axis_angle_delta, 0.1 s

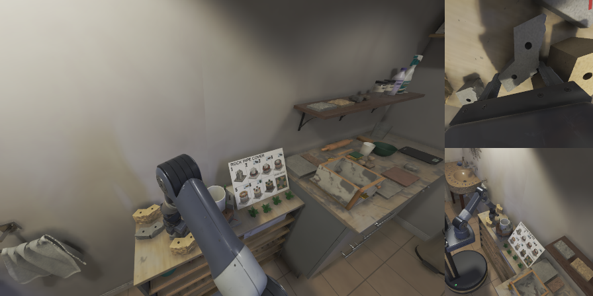R 490 161 31, 0 0 -100, -77 -64 0, 80. Base. Camera 23 118 829, 77 -34 -54, -40 -92 0

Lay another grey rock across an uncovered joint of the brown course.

position: 0.0 0.0 0.0; rotation: 0.52 -0.85 -0.11 0.2; gripper: 5.9
